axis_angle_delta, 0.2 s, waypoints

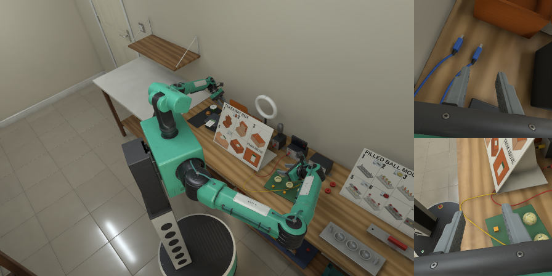R 542 -207 1070, -24 80 -55, 96 28 -1, 51. L 609 649 902, 27 -58 -77, -88 -48 5, 36. Base. Camera -69 -954 2247, 21 69 -69, 91 -40 -12

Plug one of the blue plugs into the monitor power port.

right position: 0.0 -0.1 0.1; rotation: 0.71 -0.28 0.64 0.3
left position: 0.9 0.2 -1.9; rotation: 0.97 -0.25 0.00 3.3
base: 0.0 0.0 0.0
